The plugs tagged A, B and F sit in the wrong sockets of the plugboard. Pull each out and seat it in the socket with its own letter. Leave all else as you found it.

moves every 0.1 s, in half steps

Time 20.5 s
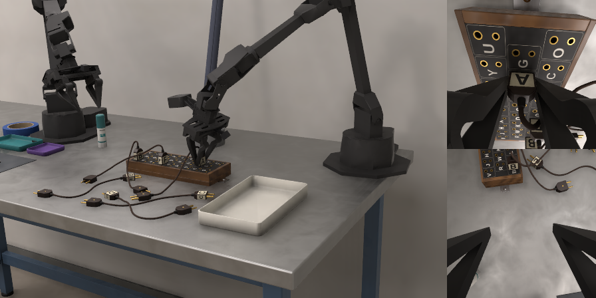C516 R413580626538585464431500427066 L484607589473594519450503413024

L477410498499500513500
L461412500498500510500
L441428500499502508500
L430458500
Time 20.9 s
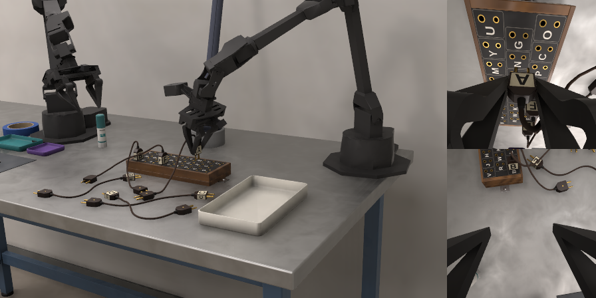C516 R413580626538585464431500427066 L481599589472594519451503413024

L429482497
L439494495
L451498496
L472502499500500504500
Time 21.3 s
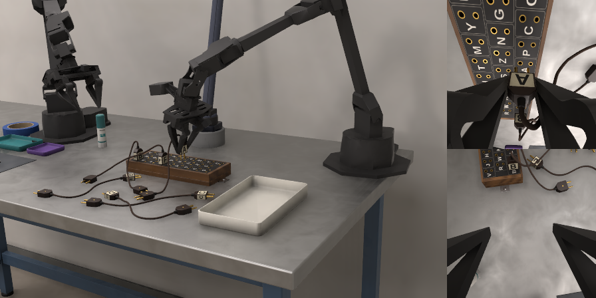C516 R413580626538585464432500427066 L473600588473594520449503414024

L488502503501500503500
L492496503
hold
hold
L496496500
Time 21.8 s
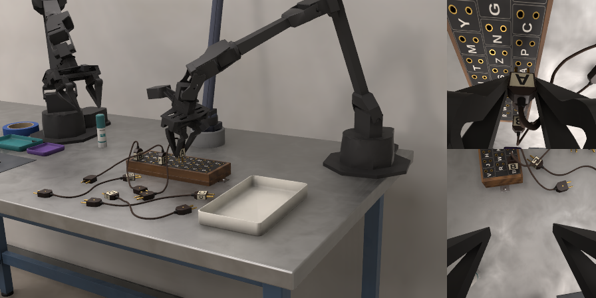C516 R413580626538585464431500427066 L473601588473594520450504414024

L496502498498500505500
L496506498
L498508499
L496506498
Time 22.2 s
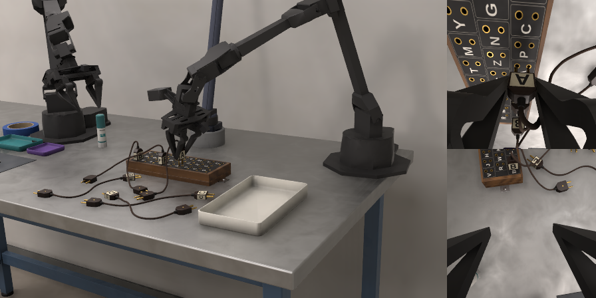C516 R413580626538585464431500427066 L472603588472594519450503413024

L496506500499500502500
hold
hold
hold
L500510500500502500500
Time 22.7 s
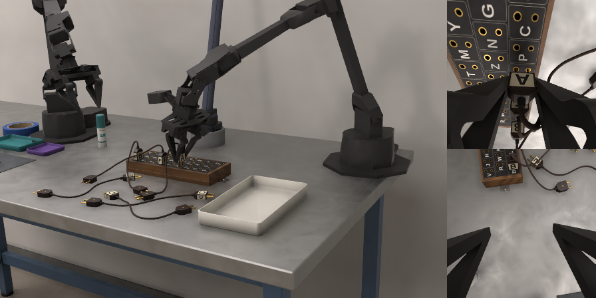C516 R413580626538585464431500427066 L472605588472594519450503413024

L506526501502502496500
L513540501502502495500
L519546502502502490500
L521544503
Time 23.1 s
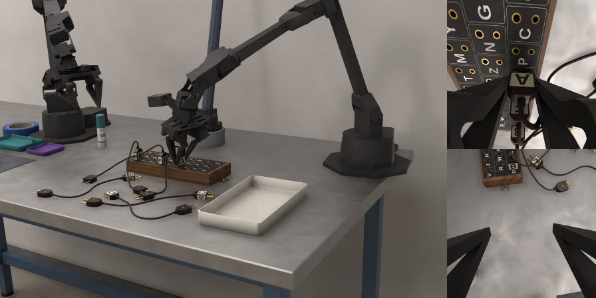C516 R413580626538585464431500427066 L472606588472594519450503414024

L521538503
L504502500500500500500
L489474495499500508500
L485464495498500510500
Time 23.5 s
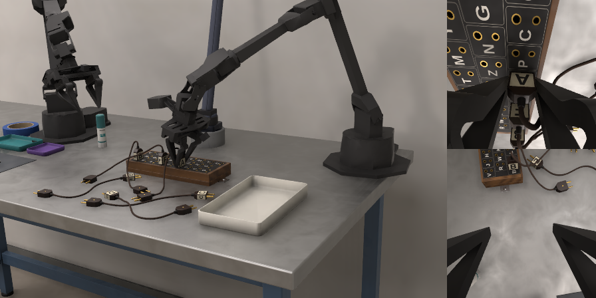C516 R413580626538585464431500427066 L472607588472594520450503414024

L482460496
L484464497
L486468498
L486470498499500508500
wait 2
L486470498499500508515
hold
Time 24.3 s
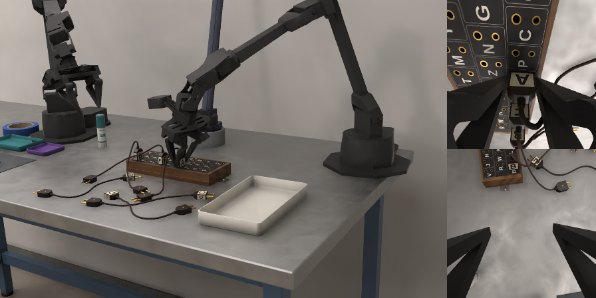C516 R413580626538585464431500427066 L472607588472594520450503414033

hold
hold
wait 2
L492452494
L496432489498500510500
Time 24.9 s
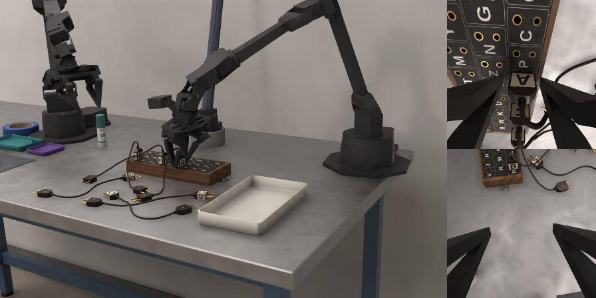C516 R413580626538585464431500427066 L473607588473594520449504414039

L505402485
L513378475
L528366466499500513500
L540368459501500513500
